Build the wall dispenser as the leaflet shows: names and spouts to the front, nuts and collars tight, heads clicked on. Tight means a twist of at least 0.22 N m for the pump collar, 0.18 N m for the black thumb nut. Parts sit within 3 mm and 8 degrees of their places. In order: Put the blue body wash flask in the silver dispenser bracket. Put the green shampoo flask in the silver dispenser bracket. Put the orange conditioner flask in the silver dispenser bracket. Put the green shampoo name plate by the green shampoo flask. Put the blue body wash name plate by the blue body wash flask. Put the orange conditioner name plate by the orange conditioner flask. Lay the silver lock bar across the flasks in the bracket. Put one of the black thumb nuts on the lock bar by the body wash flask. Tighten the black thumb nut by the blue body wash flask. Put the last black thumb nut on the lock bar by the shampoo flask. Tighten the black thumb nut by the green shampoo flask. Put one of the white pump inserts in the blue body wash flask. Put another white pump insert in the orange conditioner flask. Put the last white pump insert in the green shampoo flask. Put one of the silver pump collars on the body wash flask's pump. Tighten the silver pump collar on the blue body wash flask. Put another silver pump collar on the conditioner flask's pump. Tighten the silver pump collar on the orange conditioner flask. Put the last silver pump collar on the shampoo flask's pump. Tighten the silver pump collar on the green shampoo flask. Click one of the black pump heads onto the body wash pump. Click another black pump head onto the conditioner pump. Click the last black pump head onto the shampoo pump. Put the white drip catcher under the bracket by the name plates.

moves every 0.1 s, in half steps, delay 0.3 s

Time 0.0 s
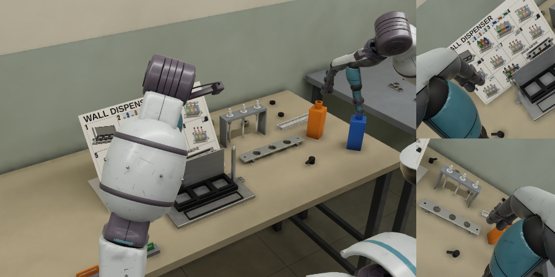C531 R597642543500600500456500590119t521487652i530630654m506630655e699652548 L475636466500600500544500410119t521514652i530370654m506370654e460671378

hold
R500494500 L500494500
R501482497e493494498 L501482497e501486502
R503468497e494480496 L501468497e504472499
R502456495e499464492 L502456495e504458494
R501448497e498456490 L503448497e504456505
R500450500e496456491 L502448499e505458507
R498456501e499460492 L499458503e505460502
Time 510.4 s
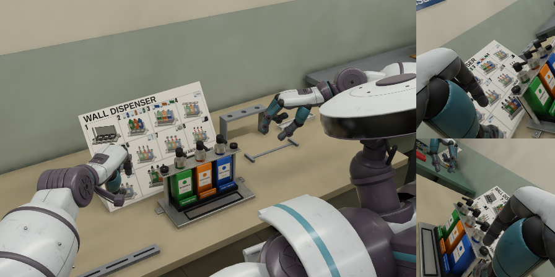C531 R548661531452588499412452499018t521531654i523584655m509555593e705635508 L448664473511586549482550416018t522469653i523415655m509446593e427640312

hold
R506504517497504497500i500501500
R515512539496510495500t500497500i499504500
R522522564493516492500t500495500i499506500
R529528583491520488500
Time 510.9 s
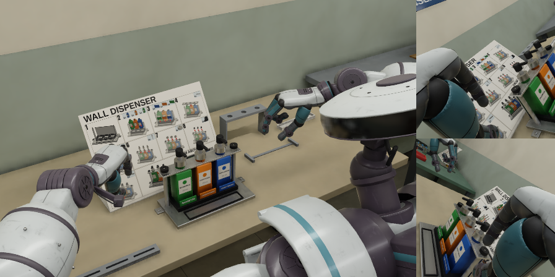C531 R549662534453589499411453501018t521531654i523585655m509555593e705635508 L448664473511586549482550416018t522469653i523415655m509446593e427640312

R536530600491524486500t501497500
R539532609490526485500e490492508
R540534611490528485500e485490512
R538534612492528484500e485490512
R539536614494528483500e480492516
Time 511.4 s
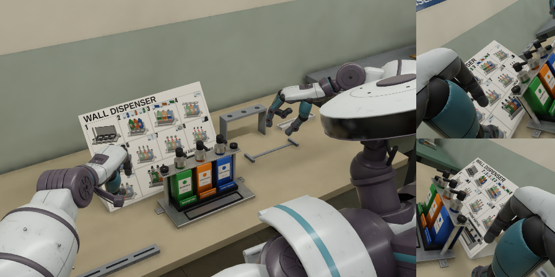C531 R557670556462593499409463521026t521526654i522590655m509555593e704635508 L448664473511586549482550416018t522469653i523415655m509446593e427640312

R541534613494530485500e474494521
R541538613494530485500e474498521
R539532614496530484500e468488523
R538534612495530482500
R538536612498530484500
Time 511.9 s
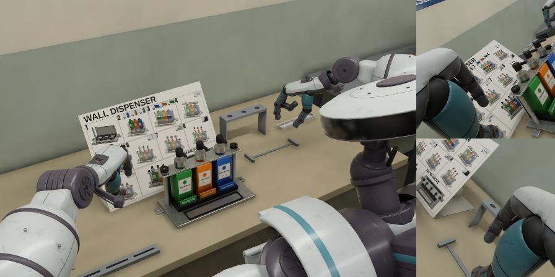C531 R569680586475597499414478546026t522526654i522590655m509555593e698634513 L448664473511586549482550416018t522469653i523415655m509446593e427641312

R539538614498530484500
R539536614500530483500
R538536612500532483500e442494533
R537536610503530484500e437490532
R533538597503526486500
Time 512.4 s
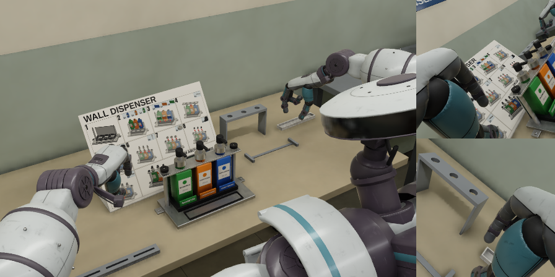C531 R580689616489599498428493569026t522526654i522590655m509555593e685633521 L448664473511586549482550415018t522469653i523415655m509446593e427640312

R527540577504522488500
R517542549503514490500
R507534525502506495500
R503522507
R501506502
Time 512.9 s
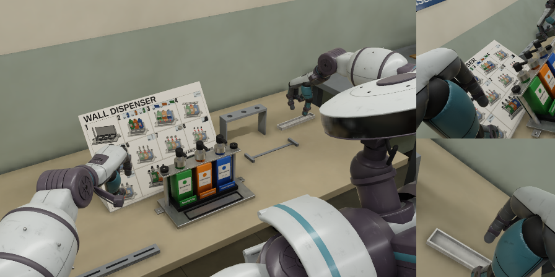C531 R589700639499600499444500583026t522526654i522590655m509555593e671634528 L448664473511586549482550415018t522469653i523415655m509446593e427640312

hold
hold
hold
R497504499500502500500
R497508497
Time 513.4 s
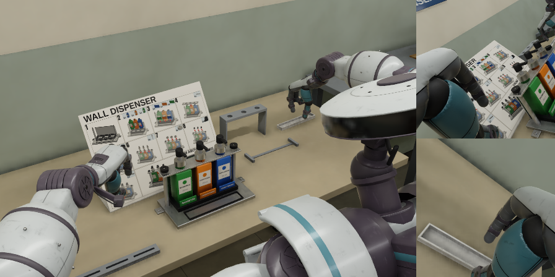C531 R589702640500600500444500583026t522526654i522590655m509555593e670636528 L448664473511586549482550416018t522469653i523415655m509446593e427640312

R496510495
R496510495502502499500
R497512497
R497512497
R499512498
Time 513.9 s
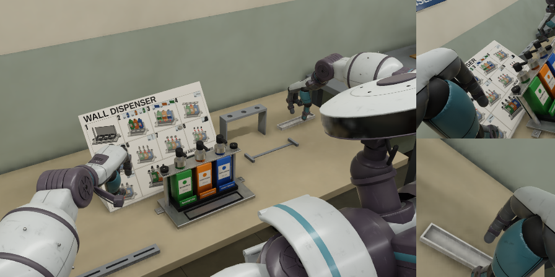C531 R589704640500600500445500584026t522526654i522590655m509555593e670636528 L448664473511586549482550416018t522469653i523415655m509446593e427640312

R497512499
R497512499
R497512499
R500510500
R500508500e500498500
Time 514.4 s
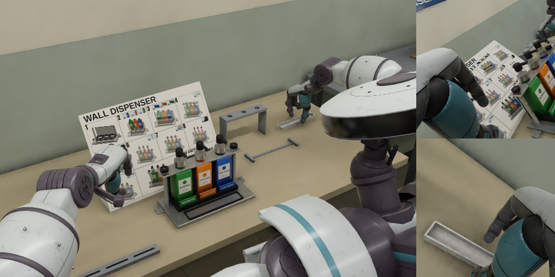C531 R588707639500600501446500584026t522526654i522590655m509555593e670637528 L448664473511586549482550416018t522469653i523415655m509446593e427640312

R500504500e500494500
R500504500
R500504500
R500508500
R500500500
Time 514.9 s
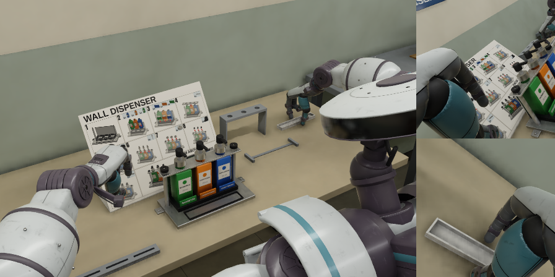C531 R588709639500600501446500584026t522526654i522590655m509555593e669637529 L448664473511586549482550416018t522469653i523415655m509446593e427640312

hold
hold
hold
hold
hold
Rt500504500i501497500
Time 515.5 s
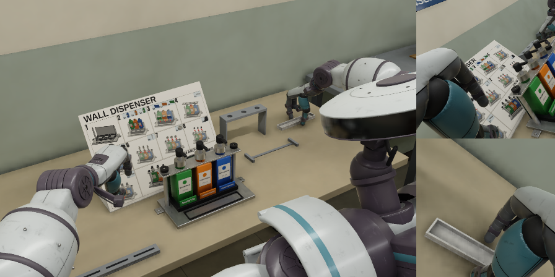C531 R588709639500600501446500584026t522526654i522590655m509555593e669637529 L448664473511586549482550416018t522469653i523415655m509446593e427640312

Rt500507500i501495500
hold
Rt500506500i500495500
Rt500505500i500495500
Rt499505500i500495500
Rt500505500i501495500
R500502500t500503499i500497499
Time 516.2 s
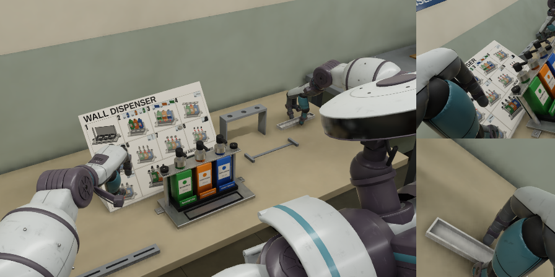C531 R588709639500600501446500584015t522534654i523584655m509555593e669637529 L448664473511586549482550416018t522469653i523415655m509446593e427640312

Rt501506498i501494498m500499496
Rt501507498i501493498
R500502500t500508498i501492498m500499496
Rm500500496
R500504500m500500496
Rm500500496
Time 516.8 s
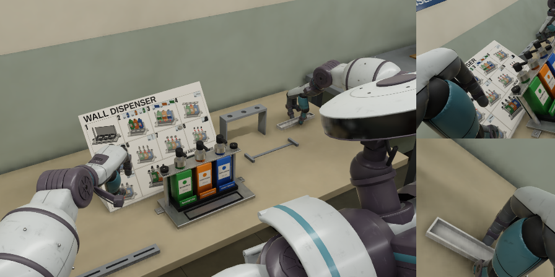C531 R588709639500600501446500584012t522536653i523582655m509554589e669637529 L448664473511586549482550416018t522469653i523415655m509446593e427640312

Rt501507498m500500496
hold
Ri501493499m500500496
hold
hold
